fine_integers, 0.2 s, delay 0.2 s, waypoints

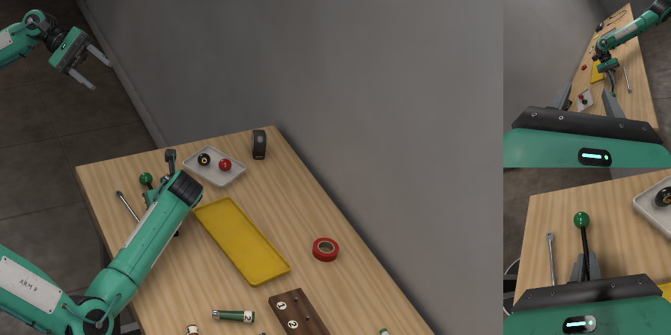R 630 -13 16, 1 68 -73, 100 -3 0, 9. L 574 225 256, 39 -89 -24, -69 -11 -71, 60. Camera 90 -1257 1265, 42 65 -64, 87 -48 8
62986,-1253,1566,-18089,-17611,-7084,916,57371,22530,25594,12672,-19458,17976,5975

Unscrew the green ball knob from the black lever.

62938,-1233,2975,-18195,-17548,-7115,0,56538,19519,24583,9043,-20994,19437,5975
